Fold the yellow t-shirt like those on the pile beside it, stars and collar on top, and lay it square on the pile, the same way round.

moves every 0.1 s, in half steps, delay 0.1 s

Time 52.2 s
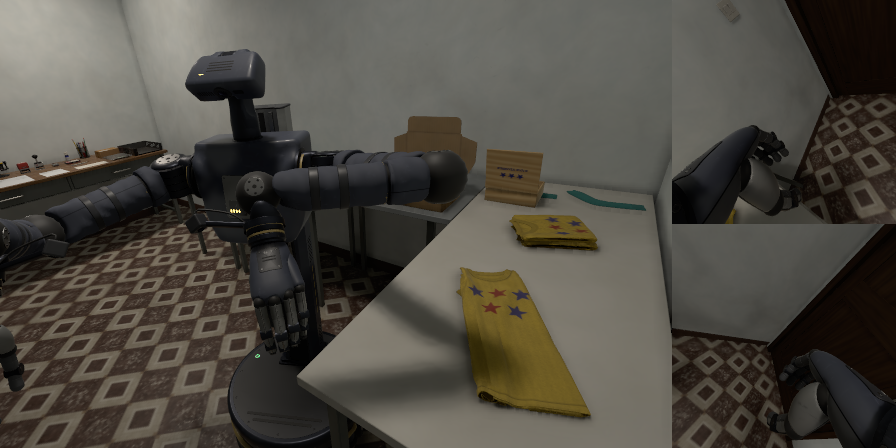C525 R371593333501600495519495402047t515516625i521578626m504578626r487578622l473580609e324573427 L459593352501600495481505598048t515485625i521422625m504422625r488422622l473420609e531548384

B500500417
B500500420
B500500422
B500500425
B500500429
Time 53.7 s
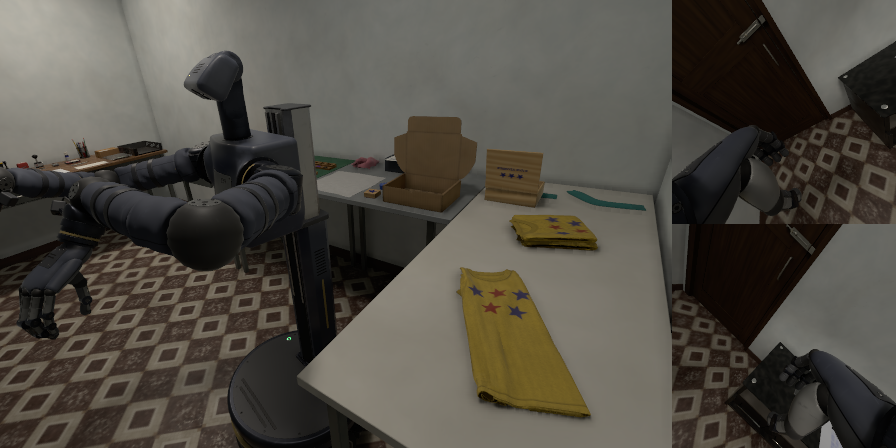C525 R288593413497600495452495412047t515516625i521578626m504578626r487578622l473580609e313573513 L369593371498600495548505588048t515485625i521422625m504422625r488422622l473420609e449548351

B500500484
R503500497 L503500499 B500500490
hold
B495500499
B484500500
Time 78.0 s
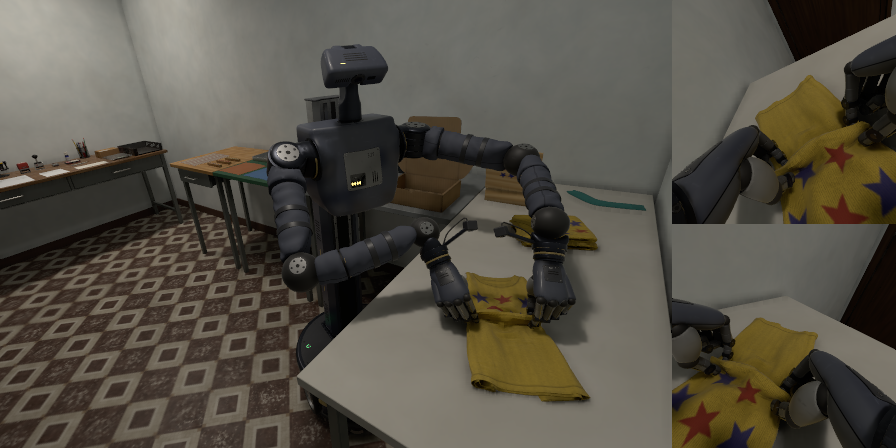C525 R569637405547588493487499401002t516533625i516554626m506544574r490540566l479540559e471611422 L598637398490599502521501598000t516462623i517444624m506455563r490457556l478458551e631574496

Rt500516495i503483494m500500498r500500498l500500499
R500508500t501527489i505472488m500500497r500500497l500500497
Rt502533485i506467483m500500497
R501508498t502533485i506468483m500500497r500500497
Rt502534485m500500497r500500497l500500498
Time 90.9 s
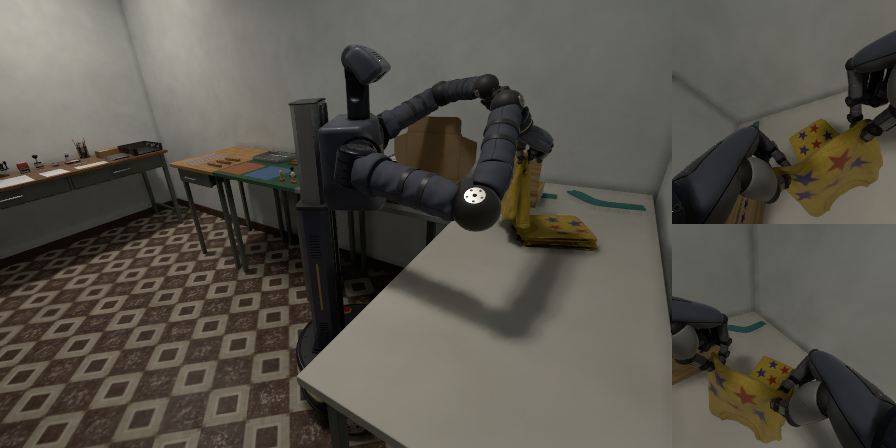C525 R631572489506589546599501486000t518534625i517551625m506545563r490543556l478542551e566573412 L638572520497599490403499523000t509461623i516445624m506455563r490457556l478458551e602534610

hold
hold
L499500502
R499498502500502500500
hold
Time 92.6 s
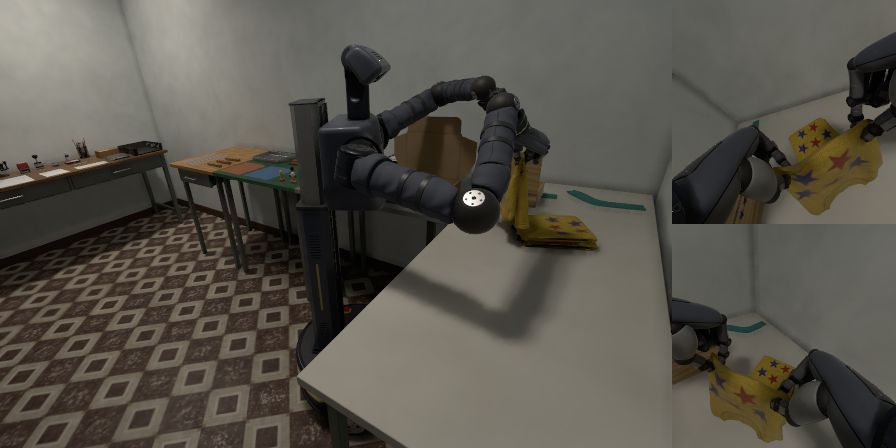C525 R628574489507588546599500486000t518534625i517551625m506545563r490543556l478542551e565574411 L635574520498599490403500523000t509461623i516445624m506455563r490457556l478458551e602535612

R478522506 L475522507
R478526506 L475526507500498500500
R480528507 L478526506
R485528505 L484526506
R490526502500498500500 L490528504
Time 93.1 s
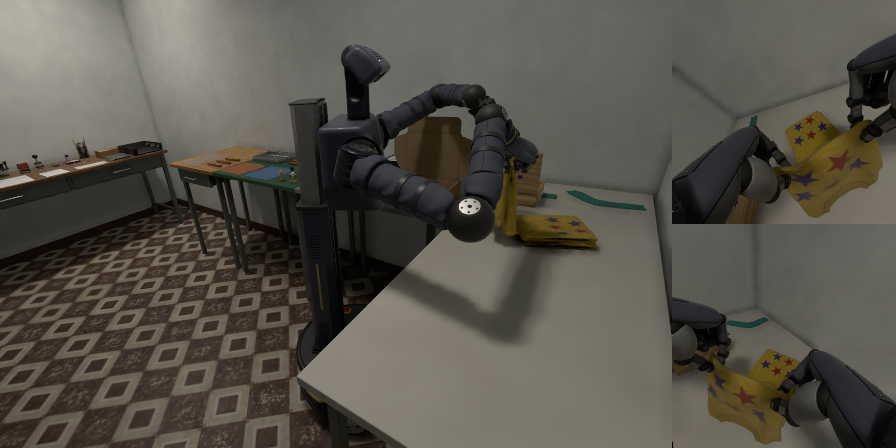C525 R623581491507588546599500485000t518534625i517551625m506545563r490543556l478542551e562578409 L630581522498599490403500522000t509461623i516445624m506455563r490457556l478458551e602537614

R495526502 L495526502
R500524500 L500522500
R507520499 L507520499
R514516497 L514518497
R519512495 L519512495e503500493
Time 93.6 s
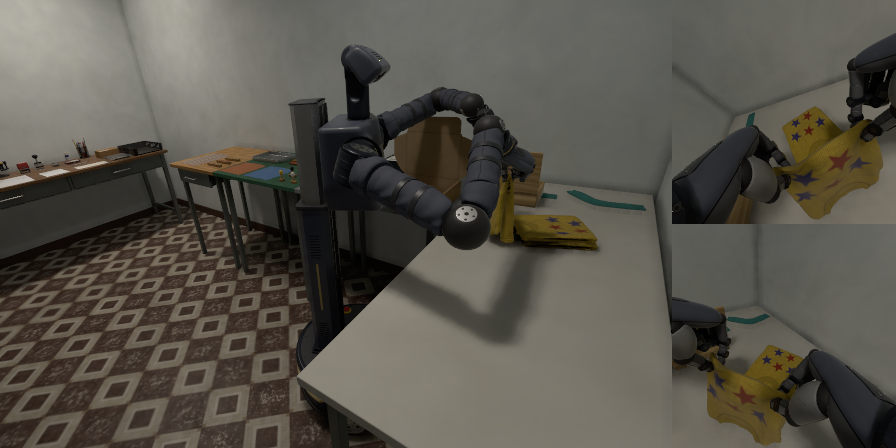C525 R623586491507588547599500486000t518534625i517551625m506545563r490543556l478542551e560581408 L630586522498599490403500522000t509461623i516445624m506455563r490457556l478458551e602540614

R524508495 L524508495
R526504494 L528504494
R531502493 L531502493
R534502492 L534502492
R534502492 L534502492
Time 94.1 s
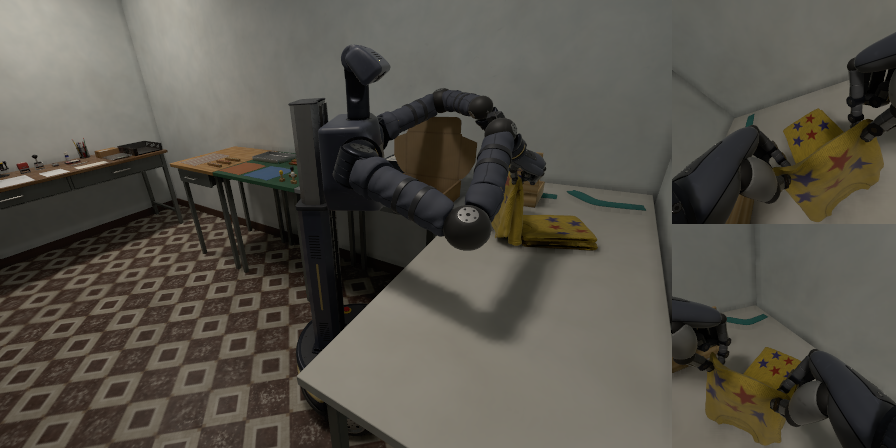C525 R631588489506588546599500486000t518534625i517551625m506545563r490543556l478542551e562582410 L638588520498599490403500523000t509461623i516445624m506455563r490457556l478458551e604541612

R534504492 L534504492
R534504492 L534504492
R532506492 L533506494
R531510493 L531510493
R531516493 L529516493
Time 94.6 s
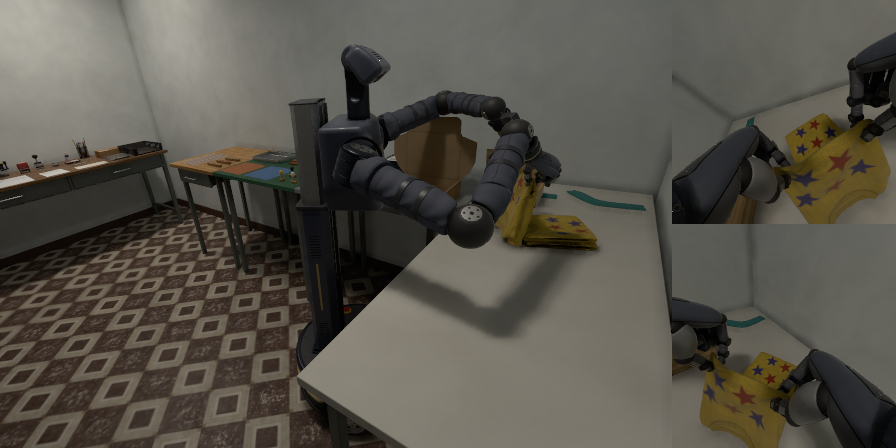C525 R639589487507588547599500486000t518534625i517551625m506545563r490543556l478542551e564582412 L646589519498599490403500523000t509461623i516445624m506455563r490457556l478458551e606543609

R531520493 L529520493
R529522493 L531522493e506504485
R528524494 L529524493e506504485
R528526494 L531526493e507514488
R529528493 L530528495
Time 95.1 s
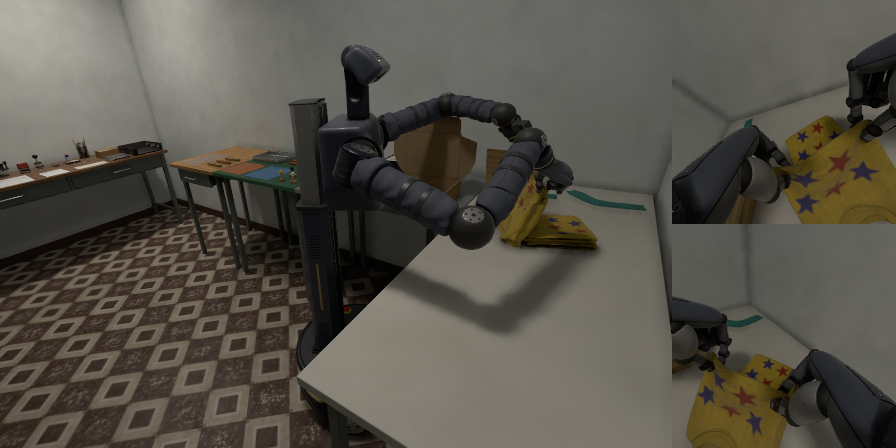C525 R647595485506588547599500486000t518534625i517551625m506545563r490543556l478542551e565585414 L654595517497599490403500522000t509461623i516445624m506455563r490457556l478458551e607545605

R531528493 L528530494
R535532495 L533534494
R536532496e506502507 L536536496
R536530498 L536536496
R530522495 L528528494
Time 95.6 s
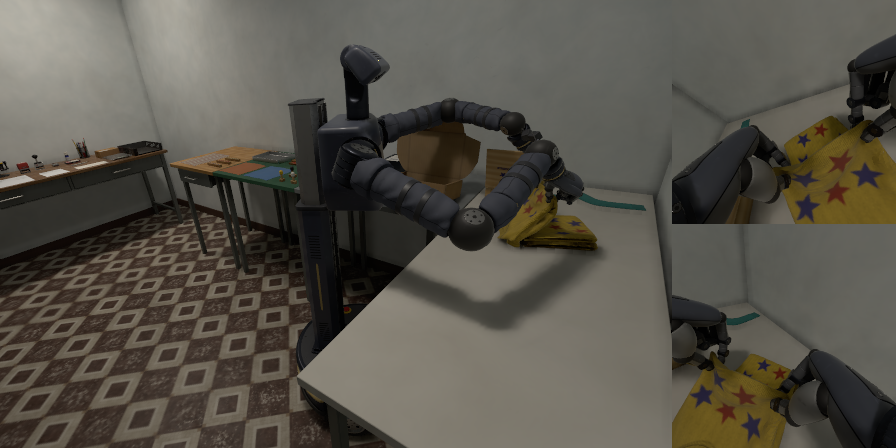C525 R656603484506588547599500486000t518534625i517551625m506545563r490543556l478542551e567587417 L663603515497599490403500522000t509461623i516445624m506455563r490457556l478458551e610551601

R523522492 L522522494
R522520494 L522520494
R523520497 L524520495
R519518497 L520520498
R512514496 L513514499
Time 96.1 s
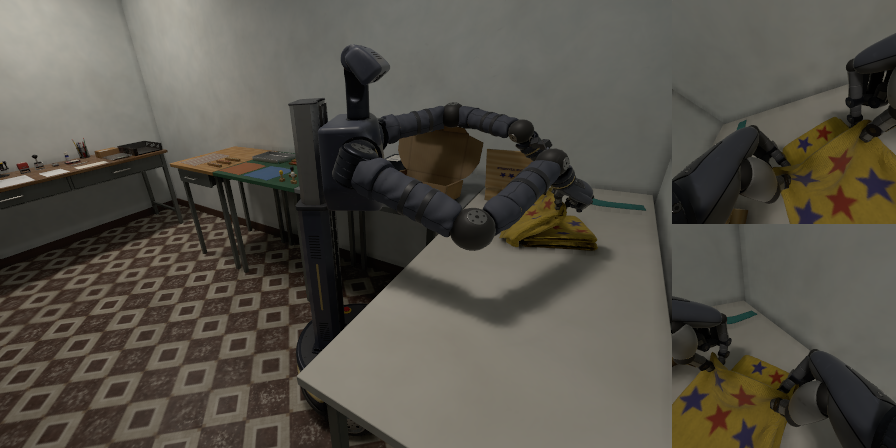C525 R661609482507588547599500486000t518534625i517551625m506545563r490543556l478542551e569588420 L668609513497599490403500523000t509461623i516445624m506455563r490457556l478458551e611554597

R507506499 L507508499
hold
hold
hold
L500500500
hold
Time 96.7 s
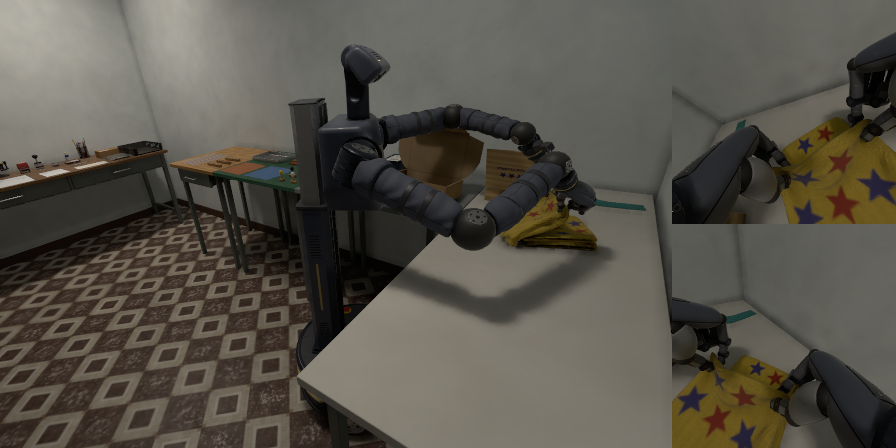C525 R662609482507588547599500486000t518534625i517551625m506545563r490543556l478542551e569589420 L669609513498599490403500522000t509461623i516445624m506455563r490457556l478458551e611555597

hold
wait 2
R504504500501500503500 L504504500501500503500
R508508497502500505500 L510508498500500504500
R515514495501500507500 L515514495501500507500
R519516495501500507500 L519518495501500507500
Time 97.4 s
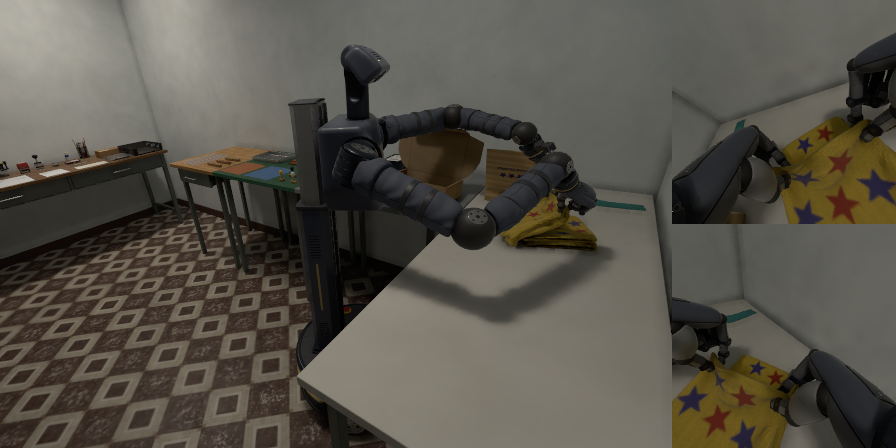C525 R663610481505588547599502486000t518534625i517551625m506545563r490543556l478542551e570589421 L670610513496599490403498522000t509461623i516445624m506455563r490457556l478458551e612556595

R522520494500500506500 L522520494502500505500
R523520492500500506500 L523520492500500504500
R525520493502500505500 L525520493500500504500e506506470
R527520492502500505500 L526522494501500507500
R526522494502500505500 L527520492501500507500
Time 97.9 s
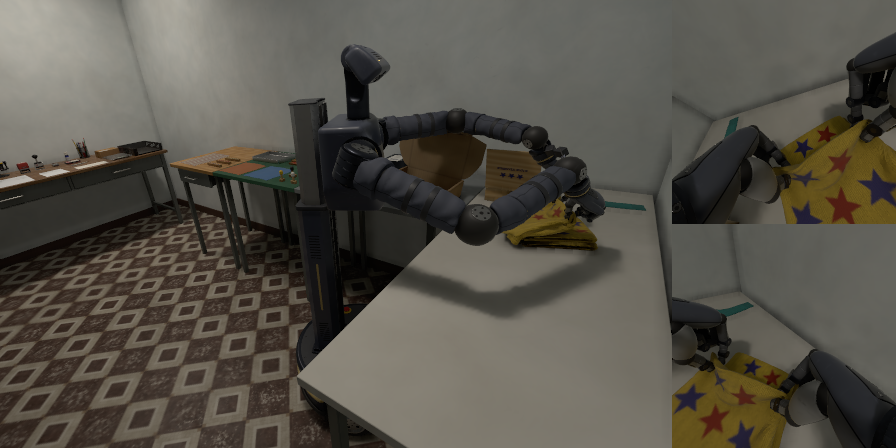C525 R669616480500587548599508486000t518534625i517551625m506545563r490543556l478542551e574588426 L676616511490599492403492522000t509461623i516445624m506455563r490457556l478458551e613558587

R526522494500500506500 L526522494502500505500
R526520494500500506500 L526520494500500504500
R524518495502500505500 L524518495500500504500
R522516494502500505500 L523514497502500505500
R521514496500500504500 L521514496502500505500
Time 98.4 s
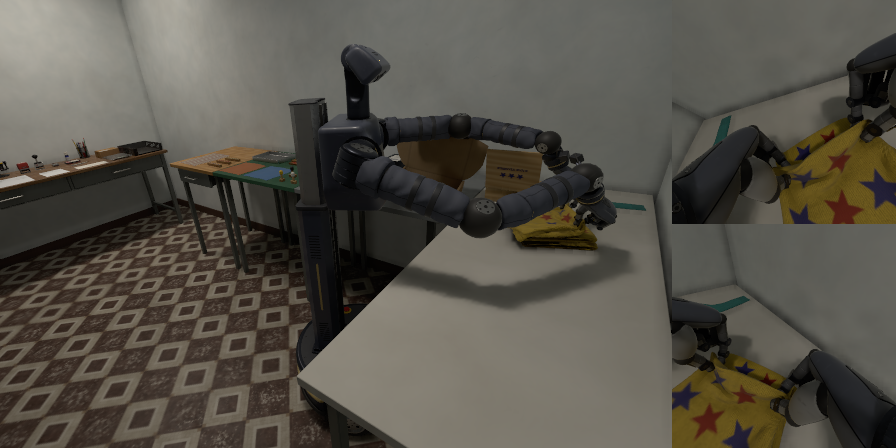C525 R675621478495587550598514486000t518534625i517551625m506545563r490543556l478542551e578587433 L682621509484598493404486523000t509462623i516445624m506455563r490457556l478458551e614563578

R521510496500500506500 L521512496502500505500
R519510497501500507500 L519510497502500505500
R516508498501500507500 L516510498502500505500
R512506498 L512508498500498504500
R507504499499500502500 L507504499500500504500
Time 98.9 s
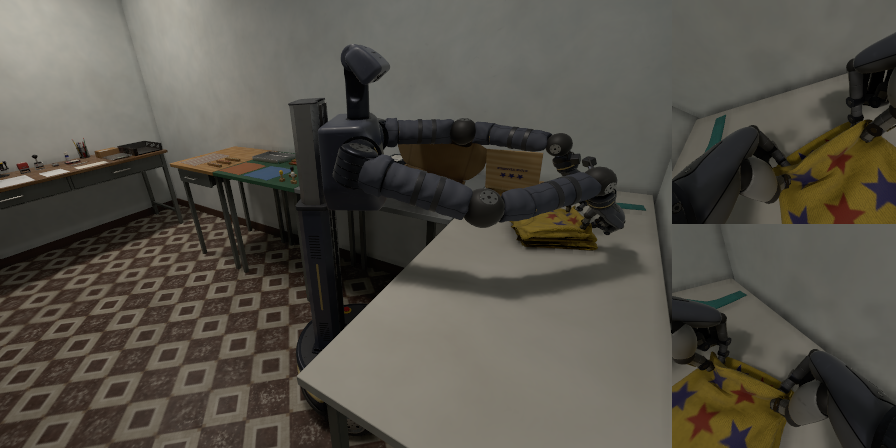C525 R679623477490586551597519487000t518534625i517551625m506545563r490543556l478542551e582584440 L686623508479598495404481522000t509462623i516445624m506455563r490457556l478458551e613565570

hold
L502502501500500500500
hold
hold
hold
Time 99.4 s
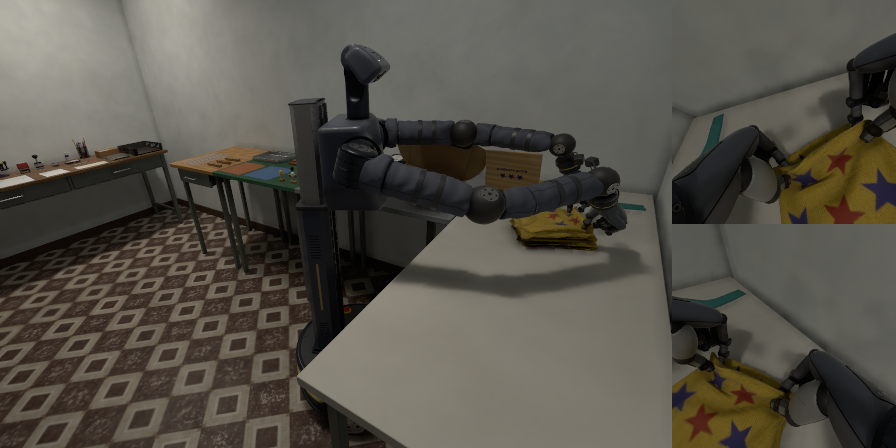C525 R680624477489586550597520487000t518534625i517551625m506545563r490543556l478542551e583583441 L687623508478597494405479522000t509462623i516445624m506455563r490457556l478458551e612566567

hold
hold
R502502501502500501500
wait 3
R503502499
R503502499498498499500 L501502503500498500500
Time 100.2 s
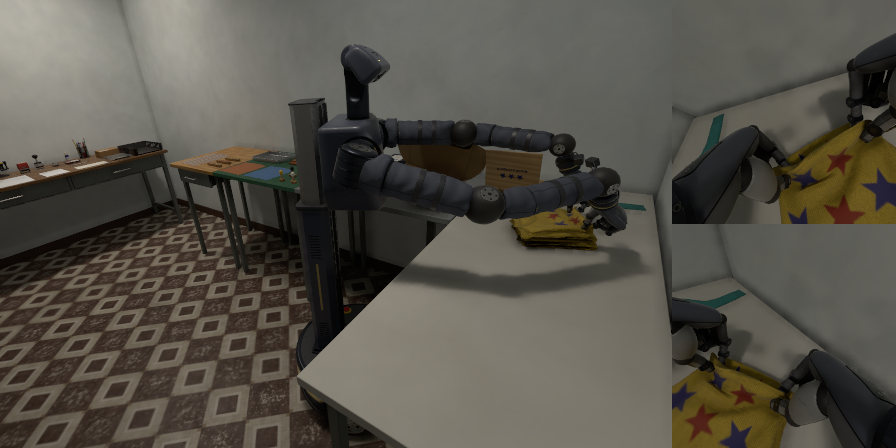C525 R680624477489585551597520487000t518534625i517551625m506545563r490543556l478542551e583584441 L687623508478597494405479522000t509462623i516445624m506455563r490457556l478458551e612566567

R504504500498496499500 L501504503501496498500
R506504500500496500500 L501504503499496497500
R506504500501496498500 L501504503498496499500
R506504500499496497500 L503506503500496500500
L501506503501496498500
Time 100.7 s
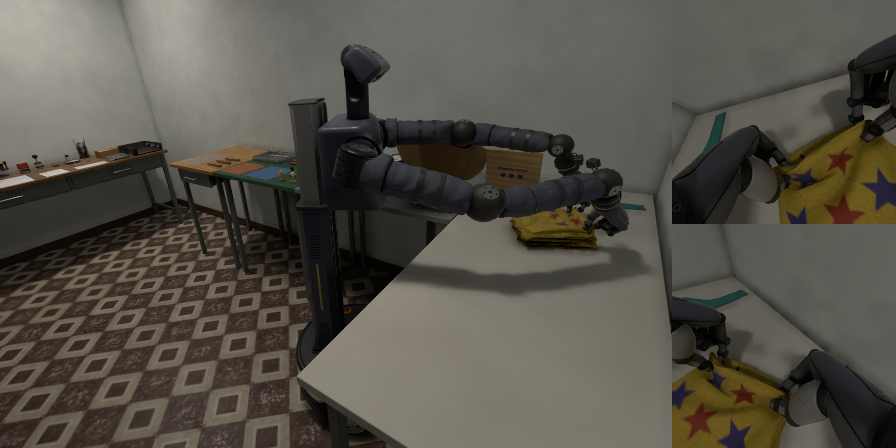C525 R681625476488586550598519490000t518534625i517551625m506545563r490543556l478542551e584583443 L687624508479598493404480519000t509462623i516445624m506455563r490457556l478458551e613566568

R504502500500498500500
R503504497500498500500 L501504503
hold
R502502501
R502502501
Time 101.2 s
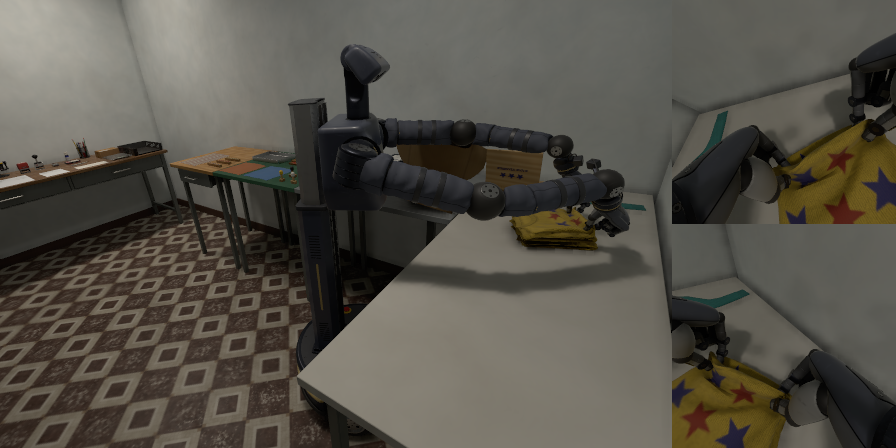C525 R681625476488586550598519491000t518534625i517551625m506545563r490543556l478542551e584582444 L687624508480598493403481518000t509462623i516445624m506455563r490457556l478458551e613566569

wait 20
R504502500t501532486i506472485 Lt509475489i505524488
Rt499516494i502490495m500499504r500500503l500499501 L504504502t507490496i502509496m500499503r500500503l500501501
R504502500499500497500t497495499i499513500m500498508r500497505l501498505 Lt506510501i499489501m500501505r500502508l500501504
R504502500t497486500i499522501m500500507r500497509l501497506 L504502500499500497500t506518501i499481501m500501509r500502506l501502505
R506500500500500496500t496483500i498524500m500500504l500499506 L505500498498500495500t505520501i498480501r500501503
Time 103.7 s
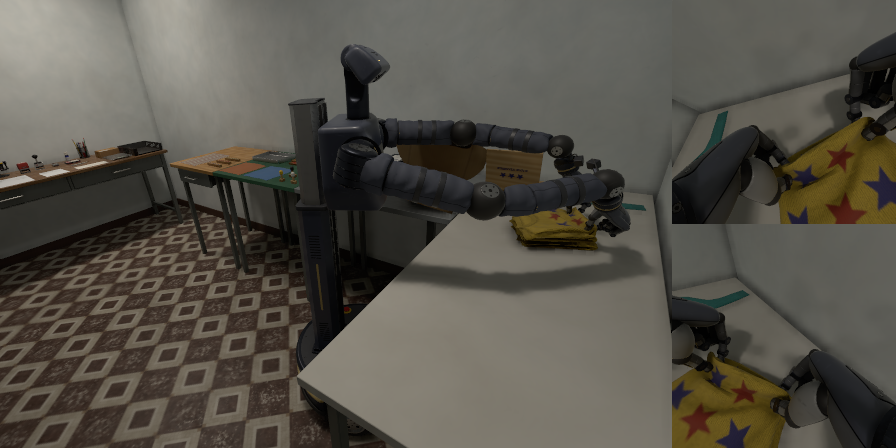C525 R682625476489586549598518491008t517530624i516561626m506543570r490540561l479539555e584583444 L688624508481598493403482518008t514469624i516436625m506456568r490459562l478459554e613566569

R506498500500500496500t497485499i498515499m500500502 L506500500498500495500t502513501i499488501m500500505r500500502
R506500500500500496500t499494499i500504499m500500502l500500502 L506500500500500496500t500504500i499497500m500500503l500500502
R506498500500500496500t500500499i500499500m500500503r500500501 L506500500500500496500i500501500r500500502
R506498500500500496500t500503500 L506500500500500496500r500500502l500500502
R506500500498500495500t500502501i500499500 L506500500498500495500
